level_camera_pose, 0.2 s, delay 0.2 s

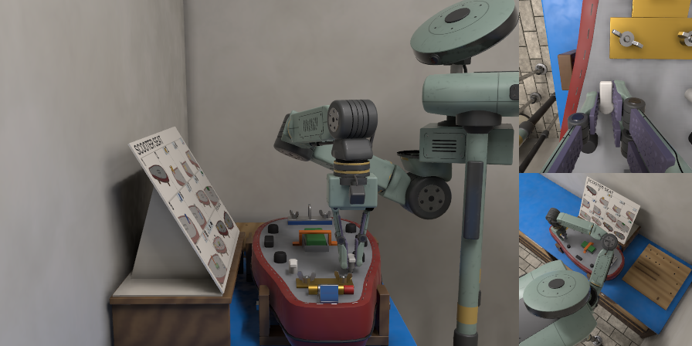R 160 300 965, 0 100 0, -100 0 4, 13. Base. Camera 451, 0 15 99, 100 2 0
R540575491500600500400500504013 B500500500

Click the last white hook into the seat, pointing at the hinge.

R540577491500600500400500504000
